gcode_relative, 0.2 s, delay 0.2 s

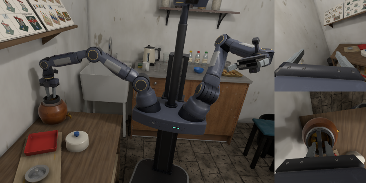R 206 -785 186, 0 1 -100, -22 98 0, 30. L 320 282 567, 83 -55 -7, -53 -74 -41, 110. Base. Camera 1146 65 756, -88 -24 -41, -28 96 6

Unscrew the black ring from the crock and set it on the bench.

T1 G91 G1 X-0.1 Y0.1 Z11.4 A0.1 B0.0 C-6.1 S30.0
